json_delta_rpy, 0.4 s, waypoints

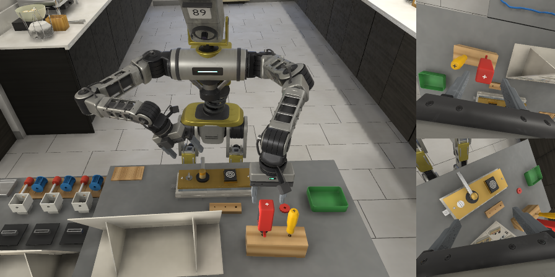R 378 -58 229, -12 50 -86, 21 86 47, 110. L 603 210 261, 0 0 -100, 3 -100 0, 66. Base. Camera 1195 113 948, -78 -9 -62, -9 100 -3

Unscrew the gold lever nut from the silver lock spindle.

{"right": {"position": {"x": -35.1, "y": 49.5, "z": -20.0}, "rotation": {"roll": -14.6, "pitch": -3.3, "yaw": 11.2}}, "left": {"position": {"x": -0.2, "y": 0.1, "z": -0.2}}, "base": {"forward": -0.2, "left": 0.0, "turn_left": 0.0}}
